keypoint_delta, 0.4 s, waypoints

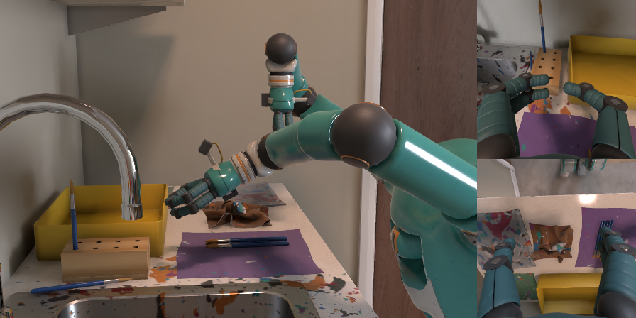R 100 236 1387, 1 100 0, 11 0 -99, 126, tips 0 -75 146, 12 74 147, -12 74 147. L -138 297 1090, -89 43 -14, -15 2 99, 19, tips 0 18 129, 12 -18 131, -12 -17 131. Base. Camera 412, 0 18 98, 100 1 0

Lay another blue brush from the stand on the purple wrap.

R500500500 L373544440476402497480402489t500500500i500500500m500500500 B500500500
